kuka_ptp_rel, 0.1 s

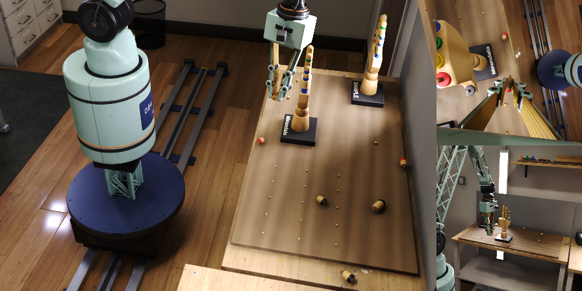R joints 6 26 123 -12 36 -66, 602 -102 93, -8 -11 -99, -93 36 3, 17. Torso joints 12. Base. Camera 690 -1370 917, -16 75 -64, 98 21 0

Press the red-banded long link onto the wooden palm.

PTP_REL {A1 -2.68, A2 0.40, A3 -1.16, A4 -5.70, A5 4.54, A6 5.17}
GRIP(0.0)
